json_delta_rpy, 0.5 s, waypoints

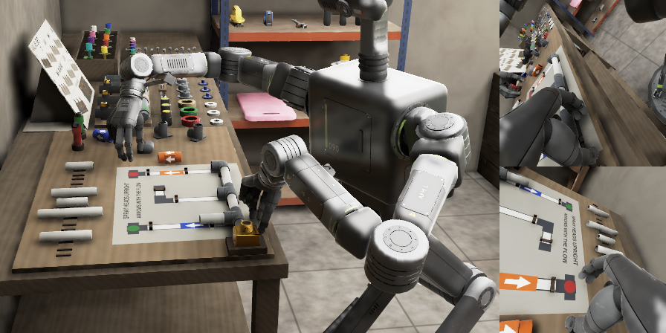R 396 -473 924, -6 8 -100, 77 64 0, 62, tips 15 9 125, 24 85 126, 6 86 125, -10 40 66, -21 39 60. L 312 -25 894, 19 -9 -98, 43 90 0, 52, tips 15 -13 124, 24 -80 126, 6 -80 125, -10 -40 66, -22 -39 59. Base. Camera 1094 1047 1571, -53 -76 -38, -82 57 2

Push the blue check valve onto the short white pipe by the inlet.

{"right": {"position": {"x": -14.2, "y": -198.4, "z": -0.6}, "rotation": {"roll": -3.3, "pitch": -3.0, "yaw": -14.6}, "thumb": {"thumb_x": 0.1, "thumb_y": -0.5, "thumb_z": 0.0}, "index": {"index_x": 0.0, "index_y": 0.2, "index_z": 0.0}, "middle": {"middle_x": -0.1, "middle_y": -0.8, "middle_z": 0.7}, "ring": {"ring_x": -0.1, "ring_y": 0.1, "ring_z": 0.0}, "little": {"little_x": -0.2, "little_y": 0.4, "little_z": -0.3}}, "left": {"position": {"x": -0.1, "y": -0.1, "z": 0.0}, "thumb": {"thumb_x": 0.3, "thumb_y": -0.1, "thumb_z": 0.8}, "index": {"index_x": 0.0, "index_y": -0.2, "index_z": 0.0}, "middle": {"middle_x": 0.0, "middle_y": 0.1, "middle_z": 0.0}, "ring": {"ring_x": -0.1, "ring_y": -0.7, "ring_z": -0.9}, "little": {"little_x": 0.1, "little_y": 0.0, "little_z": 0.0}}}
